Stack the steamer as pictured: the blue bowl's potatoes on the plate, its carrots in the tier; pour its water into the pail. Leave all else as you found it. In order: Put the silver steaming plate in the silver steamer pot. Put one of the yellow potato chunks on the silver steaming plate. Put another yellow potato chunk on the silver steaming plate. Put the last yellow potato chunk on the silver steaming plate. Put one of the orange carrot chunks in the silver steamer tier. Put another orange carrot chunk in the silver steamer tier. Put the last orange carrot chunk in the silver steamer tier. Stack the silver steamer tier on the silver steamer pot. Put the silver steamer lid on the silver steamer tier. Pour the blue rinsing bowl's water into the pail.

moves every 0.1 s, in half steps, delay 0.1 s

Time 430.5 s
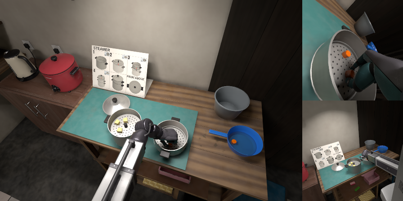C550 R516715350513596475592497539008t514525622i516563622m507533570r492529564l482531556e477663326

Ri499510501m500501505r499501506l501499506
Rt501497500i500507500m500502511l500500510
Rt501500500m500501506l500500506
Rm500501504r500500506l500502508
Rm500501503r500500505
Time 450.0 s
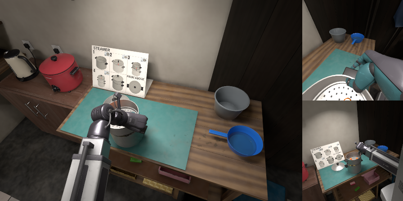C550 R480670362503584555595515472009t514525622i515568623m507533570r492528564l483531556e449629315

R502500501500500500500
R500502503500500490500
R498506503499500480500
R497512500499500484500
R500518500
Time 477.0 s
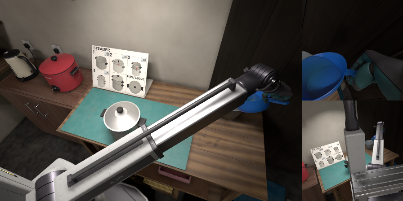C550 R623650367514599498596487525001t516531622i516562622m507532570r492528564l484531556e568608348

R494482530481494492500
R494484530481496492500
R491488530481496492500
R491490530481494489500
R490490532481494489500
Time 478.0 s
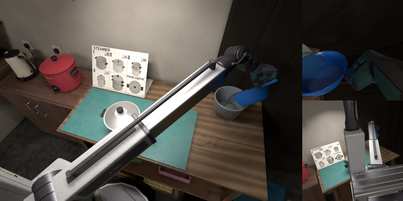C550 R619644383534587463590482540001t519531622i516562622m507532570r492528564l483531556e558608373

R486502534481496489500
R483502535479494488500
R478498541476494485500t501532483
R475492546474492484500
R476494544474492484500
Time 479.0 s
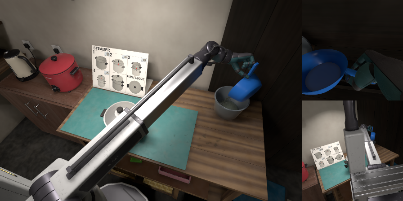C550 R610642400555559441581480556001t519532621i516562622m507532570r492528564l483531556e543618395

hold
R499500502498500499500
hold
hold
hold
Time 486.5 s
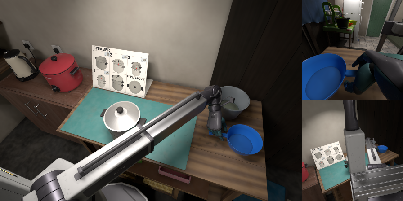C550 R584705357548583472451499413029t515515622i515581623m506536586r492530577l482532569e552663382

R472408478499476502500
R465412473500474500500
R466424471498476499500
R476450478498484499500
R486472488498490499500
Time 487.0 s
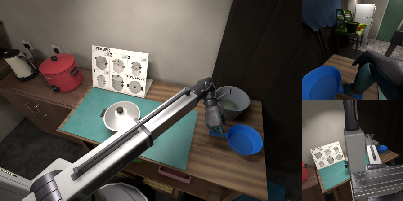C550 R577683351552583483470499405035t515510622i515585623m506536587r492531578l482533570e537644372

R496488495
hold
hold
hold
hold
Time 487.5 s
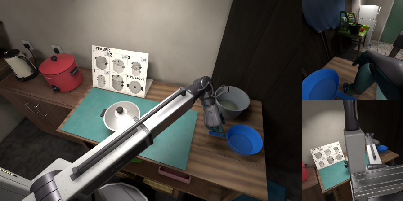C550 R575679349553583485475498403035t515510622i515585623m506536587r492531578l482533570e533641370

hold
hold
hold
hold
hold
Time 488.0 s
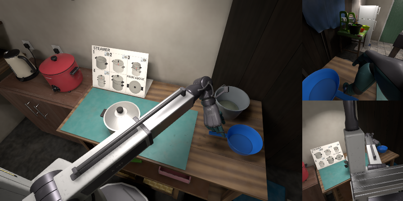C550 R575679349553583484474498403035t515510622i515585623m506536587r492531578l482533570e533641370

hold
hold
hold
hold
hold
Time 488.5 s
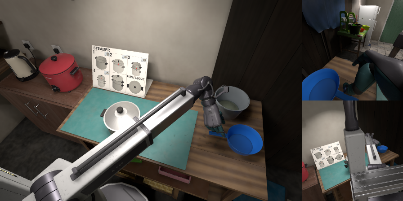C550 R575679349553583484474498403035t515510622i515585623m506536587r492531578l482533570e533641370

hold
hold
hold
hold
hold
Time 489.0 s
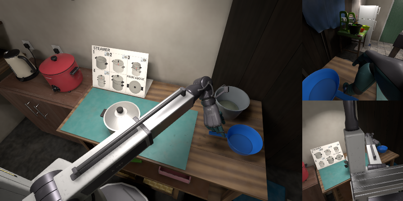C550 R575679349553583484474498403035t515510622i515585623m506536587r492531578l482533570e533641370

done
